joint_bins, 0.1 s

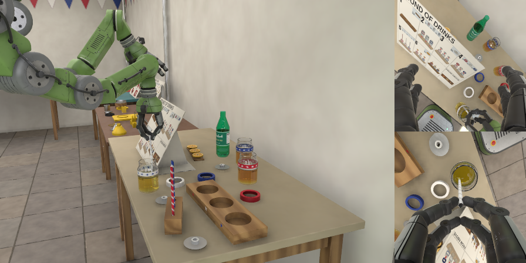R joints -41 33 23 50 137 127 21, 509 189 210, 3 7 -100, -91 41 0, 3, tips 18 -8 147, 18 10 147, -18 6 145, -18 -6 145. L joints 24 -8 75 72 133 137 -119, 552 384 414, 51 13 -85, 63 -73 26, 126, tips 18 74 147, 18 -74 147, -18 -74 147, -18 74 147. Torso joints 834. Base. Camera 274 -1036 543, 31 92 -25, 95 -33 -1

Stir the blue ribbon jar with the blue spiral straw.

126 117 135 136 123 135 126 0 128 128 128 128 128 128 128 128 128 128 128 128 128 128 128 128 128 128 128 255 128 128 128 128 128 128 128 128 128 128 128 128 128 128 128 128
